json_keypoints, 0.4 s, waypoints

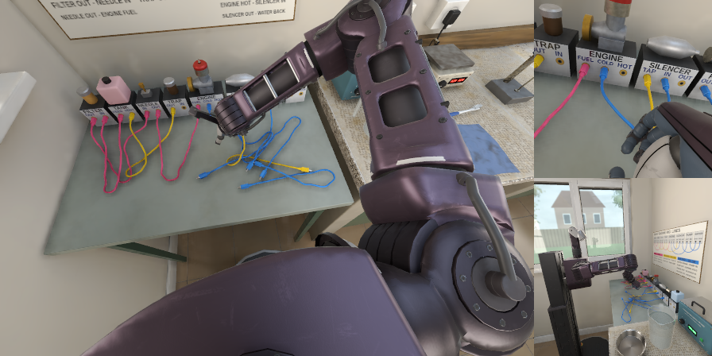R 517 -16 68, 6 44 -89, 87 -47 -18, 8, tips 15 25 91, 15 54 92, 6 37 62, -8 34 56, -18 32 50. Base. Head -19 62. Camera 112 -23 526, 44 -15 -88, -33 -94 0
{"arm": {"points": [509.5, -68.9, 174.8, 504.5, -8.9, 70.0, 528.8, -22.1, 65.1], "thumb": [15.0, 24.8, 90.6], "index": [14.6, 54.2, 91.6], "middle": [5.5, 36.9, 62.3], "ring": [-8.4, 33.7, 55.7], "little": [-17.6, 32.3, 49.6]}, "base": [0.0, 0.0, 0.000], "head": [-0.339, 1.084]}

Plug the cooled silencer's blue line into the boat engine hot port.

{"arm": {"points": [467.9, -20.6, 156.7, 449.6, 29.1, 48.1, 477.5, 28.8, 46.8], "thumb": [14.9, 25.0, 90.6], "index": [14.5, 54.0, 91.6], "middle": [5.5, 36.4, 62.2], "ring": [-8.5, 33.8, 55.9], "little": [-17.4, 32.3, 49.7]}, "base": [0.2, 0.0, 0.000], "head": [-0.337, 1.083]}
